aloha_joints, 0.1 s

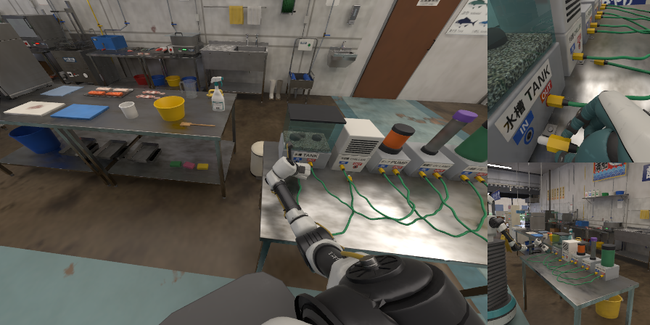R joints 20 21 71 -32 -77 134, 508 -548 47, 57 -34 -75, -51 -86 0, 5, tips 14 32 125, 17 60 126, 6 45 63, -10 43 56, -22 42 50. Torso joints 354. Base. Head -24 42. Camera 83 -39 659, 66 -30 -69, -41 -91 1
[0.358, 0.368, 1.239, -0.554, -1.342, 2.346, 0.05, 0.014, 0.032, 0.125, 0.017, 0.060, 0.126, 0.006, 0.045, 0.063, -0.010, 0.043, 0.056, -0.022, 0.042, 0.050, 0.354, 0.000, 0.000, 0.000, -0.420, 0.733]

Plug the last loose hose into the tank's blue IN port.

[0.358, 0.369, 1.240, -0.553, -1.342, 2.345, 0.00, 0.016, 0.044, 0.122, 0.018, 0.049, 0.123, 0.006, 0.045, 0.063, -0.011, 0.044, 0.056, -0.022, 0.042, 0.050, 0.354, 0.000, 0.000, 0.000, -0.418, 0.733]
